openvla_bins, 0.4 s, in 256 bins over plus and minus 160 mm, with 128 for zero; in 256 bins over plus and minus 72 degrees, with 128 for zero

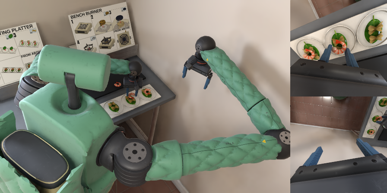R 243 -77 1441, -10 69 71, -81 -47 34, 110. L -83 -16 1828, -11 69 71, -99 -5 -10, 42. Base. Camera 1365, 10 -69 -71

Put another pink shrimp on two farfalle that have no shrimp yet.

128 128 128 128 128 128 255 127 131 131 128 128 128 89 128 128 128
